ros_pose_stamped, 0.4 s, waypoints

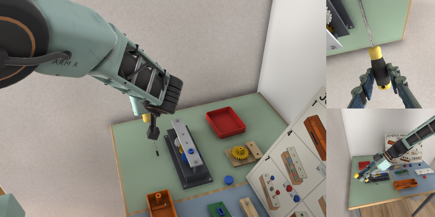R 425 379 145, -6 76 -64, -100 -8 -1, 32. Base. Camera 362 -263 652, 14 76 -64, 97 -24 -7
pose: {position: {x: 0.4248, y: 0.3794, z: 0.1450}, orientation: {x: -0.668, y: 0.612, z: 0.310, w: 0.289}}
gripper: {position: 0.0323}
base: {forward: 0.0000, left: 0.0000, turn_left: 0.000}

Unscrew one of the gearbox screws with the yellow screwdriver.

pose: {position: {x: 0.4314, y: 0.3277, z: 0.1753}, orientation: {x: -0.570, y: 0.519, z: 0.470, w: 0.431}}
gripper: {position: 0.0246}
